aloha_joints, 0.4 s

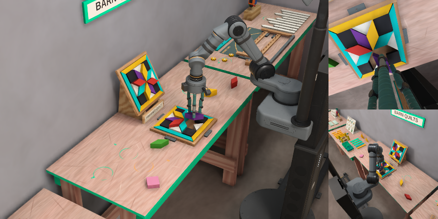R joints 7 -50 27 113 -12 47 7, 462 217 90, 0 1 -100, 40 -92 -1, 44. Torso joints 764. Base. Camera -423 1917 1377, 44 -70 -55, -85 -53 0
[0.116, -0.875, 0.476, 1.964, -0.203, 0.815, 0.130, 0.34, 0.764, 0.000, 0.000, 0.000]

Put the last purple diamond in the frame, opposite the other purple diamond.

[0.116, -0.880, 0.498, 1.973, -0.199, 0.774, 0.152, 0.30, 0.764, 0.000, 0.000, 0.000]
